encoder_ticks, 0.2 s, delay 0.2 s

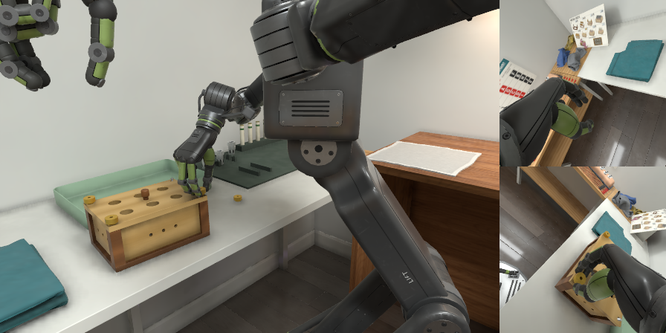R joints 49 30 -79 134 38 -74 31, 271 28 883, -1 0 -100, 42 91 0, 16, tips 15 29 125, 24 60 125, 6 61 124, -10 43 55, -22 42 51. L joints 73 138 -45 128 110 -72 19, 207 481 1176, 1 0 -100, -94 -33 -1, 34, tips 15 -22 124, 23 -71 125, 7 -71 125, -10 -41 66, -21 -39 60. Torso joints 436. Base. Camera -26 768 1192, 22 -92 -31, -97 -22 -3
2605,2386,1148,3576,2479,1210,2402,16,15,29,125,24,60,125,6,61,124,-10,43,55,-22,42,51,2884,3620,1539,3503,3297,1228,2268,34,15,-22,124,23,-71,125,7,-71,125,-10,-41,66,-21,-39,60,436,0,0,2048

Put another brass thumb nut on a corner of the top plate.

2662,2410,1133,3532,2648,1310,2190,21,15,26,125,25,64,126,6,64,125,-10,43,56,-21,41,51,2884,3620,1540,3504,3297,1228,2269,34,15,-22,124,23,-71,125,7,-71,125,-10,-41,65,-21,-39,60,436,0,0,2048
